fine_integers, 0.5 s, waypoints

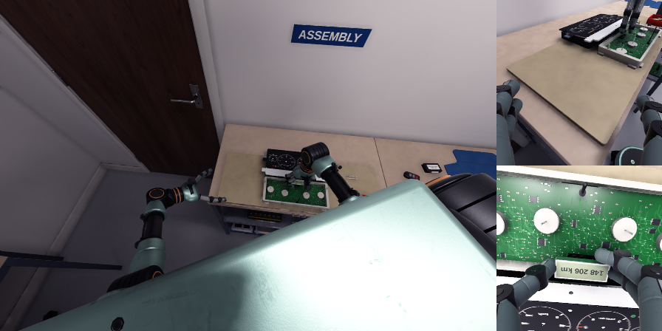R 372 -354 58, 1 1 -100, 31 95 1, 49, tips 0 -34 145, 12 25 145, -12 39 147. L 478 -5 78, 15 -89 -42, -99 -16 0, 126, tips 0 75 145, 12 -74 147, -12 -74 147. Base. Head -20 60. Camera 116 -23 828, 47 -17 -87, -34 -94 0
37226,-35419,5750,4895,30952,183,4901,0,-3401,14540,1152,2509,14497,-1151,3910,14678,47804,-455,7807,16671,-14182,10629,12610,0,7489,14524,1152,-7408,14653,-1152,-7408,14653,0,0,0,-3500,10456

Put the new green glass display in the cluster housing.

37234,-35447,4843,4882,30879,164,3440,0,-2547,14440,1151,2593,14601,-1152,2610,14478,47812,-492,7800,16677,-14191,10622,12610,0,7521,14512,1152,-7409,14653,-1151,-7409,14653,-9,-1,-3,-3487,10458
